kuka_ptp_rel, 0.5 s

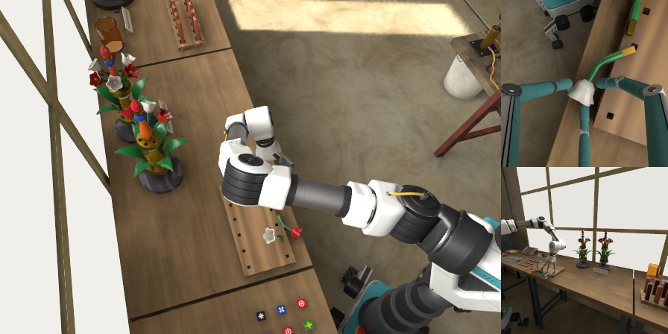R joints 112 56 108 94 -116 -68 -88, -42 -599 33, 5 33 -94, 67 -72 -21, 41, tips 0 -27 199, 23 13 199, -23 13 199. Torso joints 403. Base. Camera 535 -295 1289, -40 -29 -87, -60 80 1

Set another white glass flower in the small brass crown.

PTP_REL {A1 0.01, A2 0.03, A3 0.05, A4 0.08, A5 0.02, A6 0.10, A7 -0.07}
GRIP(31.8)
SET_thumb({thumb_x 0.0, thumb_y 4.8, thumb_z -0.2})
SET_index({index_x -4.3, index_y -2.1, index_z -0.1})
SET_middle({middle_x 3.9, middle_y -2.3, middle_z 0.0})
